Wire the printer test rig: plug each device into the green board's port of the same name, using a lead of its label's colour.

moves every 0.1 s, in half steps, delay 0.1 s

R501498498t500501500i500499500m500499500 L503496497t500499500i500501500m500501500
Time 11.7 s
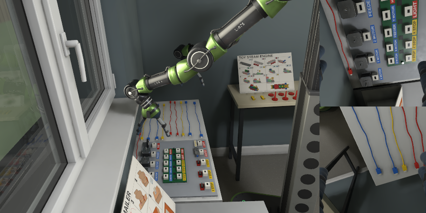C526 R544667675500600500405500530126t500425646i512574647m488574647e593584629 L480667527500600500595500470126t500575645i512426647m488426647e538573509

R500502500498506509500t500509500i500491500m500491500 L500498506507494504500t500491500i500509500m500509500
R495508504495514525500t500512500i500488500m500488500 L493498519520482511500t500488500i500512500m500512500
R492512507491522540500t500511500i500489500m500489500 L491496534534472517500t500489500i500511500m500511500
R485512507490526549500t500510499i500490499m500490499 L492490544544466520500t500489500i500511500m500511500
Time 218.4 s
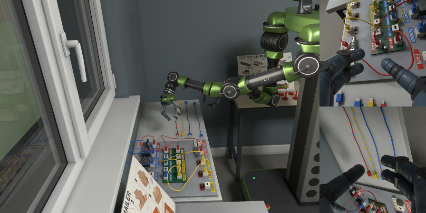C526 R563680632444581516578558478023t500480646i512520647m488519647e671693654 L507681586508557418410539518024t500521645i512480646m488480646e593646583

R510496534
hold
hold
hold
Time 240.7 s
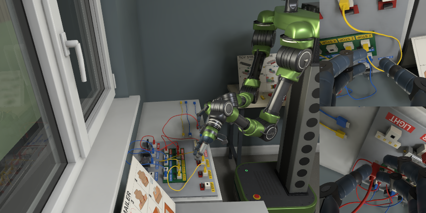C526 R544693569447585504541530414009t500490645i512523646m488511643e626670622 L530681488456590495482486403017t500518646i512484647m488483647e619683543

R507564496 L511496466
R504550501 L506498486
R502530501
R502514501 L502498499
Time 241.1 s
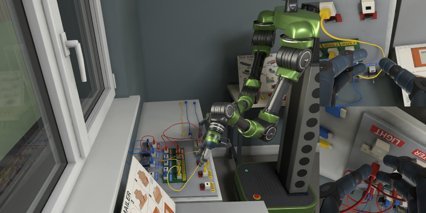C526 R544702568447585504541530414009t500490645i512523646m488511643e627671623 L532681484458591493485485402017t500518646i512484647m488483647e618682541

hold
hold
hold
R501502504501500502500
R501506504
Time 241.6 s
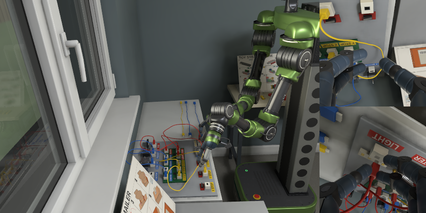C526 R544703568447585503542529414009t500490645i512523646m488511643e627671623 L532681483458591493485485402017t500518646i512484647m488483647e618682541

R503508503
R502508501
R502510501
R502512501
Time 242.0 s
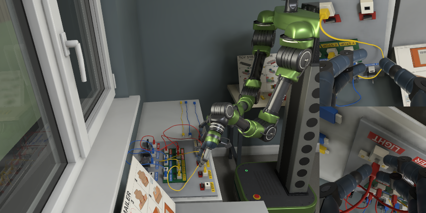C526 R544705568447585504541530414009t500490645i512523646m488511643e628672623 L532681483458591493485485402017t500518646i512484647m488483647e618682541

R502514501
R503516503
R501520504
R501524504
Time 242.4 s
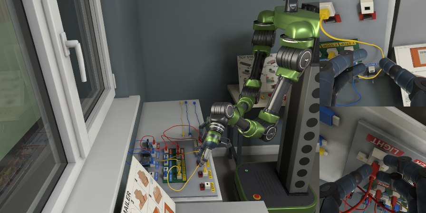C526 R545706568446584503541530414009t500490645i512523646m488510643e628672624 L532681483458591493485485402017t500518646i512484647m488483647e618682541

R501528504
R502530506
R502524506501500498500
R502522506
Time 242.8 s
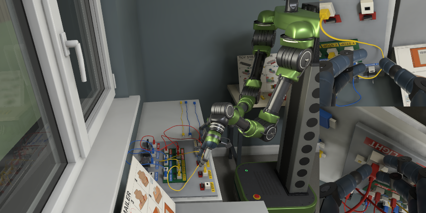C526 R544708568446584503541530414009t500490645i512523646m488510643e628672624 L532681483458591493485485402017t500518646i512484647m488483647e618682541

R502514506
R500506506
hold
R502506506
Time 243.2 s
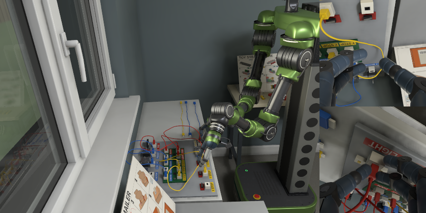C526 R544708568446584503541530414009t500490645i512523646m488510643e628672624 L532681483458591493485485402017t500518646i512484647m488483647e618682541

R502506506
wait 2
R501502504t500510496m500487495 Lt500505500i500495500m500495500
R503498503t500499500m500499500
R507488502t500498500i500502500m500501500 Lt500504500m500496500
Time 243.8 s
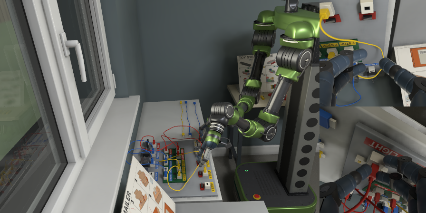C526 R544708568447584503541530414010t500490645i512523646m488510643e628672624 L532681483458591493485485402021t500520646i512482647m488482647e618682541

R511478501t500497500i500503500m500503500
R519460501t500497500i500505500m500503500
R527442498t500497500m500503500
R539418497501498502500t500494500i500501500m500503501
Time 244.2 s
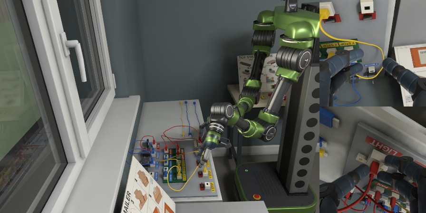C526 R546704568447585504541530414017t500486645i512526647m488513643e629672624 L531681483458591493485485402027t500522646i512479647m488479647e618682541

R543400498t500493500i500497500m500504502 L501498504
R535386512503494495500t500494500i500494500m500505502 L496500516498508494500
R518384532507492488500m500505502 L491500532494516487500
R492400563510488476500t500498500 L484498557487528479500
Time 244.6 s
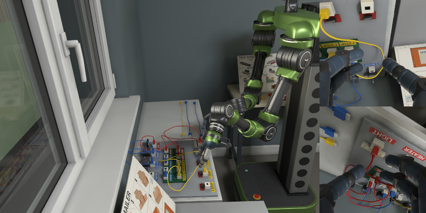C526 R552688568448585503544530415025t500479645i512524647m488518645e630672623 L531681484460591493483485403027t500522646i512479647m488479647e618682542

R469422591513486467500 L477494578483536472500
R452440611516482462500 L471488598478544467500
R446450620516480462500 L467478614473548464500
R450454626516478462500m500501500 L468470629468548464500
